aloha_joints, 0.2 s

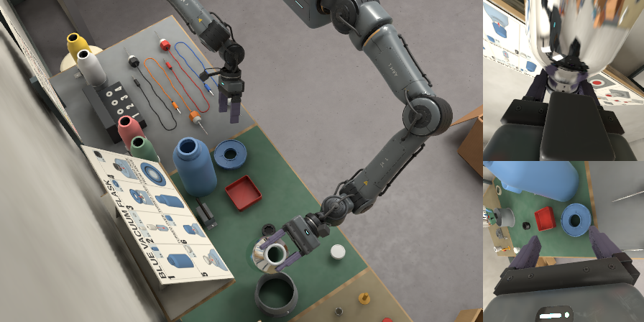R joints 77 18 -110 116 -40 -47 -4, 380 72 188, 42 42 -80, -4 -88 -48, 94. L joints 22 84 -69 88 47 -5 -73, 554 604 327, 100 6 0, -6 93 -36, 58. Torso joints 499. Camera 747 974 1627, -19 -44 -88, -84 53 -9
[0.387, 1.467, -1.202, 1.541, 0.818, -0.083, -1.277, 0.62, 1.338, 0.315, -1.928, 2.029, -0.704, -0.825, -0.061, 1.00, 0.499]

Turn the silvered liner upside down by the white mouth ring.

[0.343, 1.456, -1.216, 1.570, 0.874, -0.092, -1.053, 0.46, 1.383, 0.286, -1.860, 2.087, -0.803, -0.838, 0.027, 0.60, 0.500]
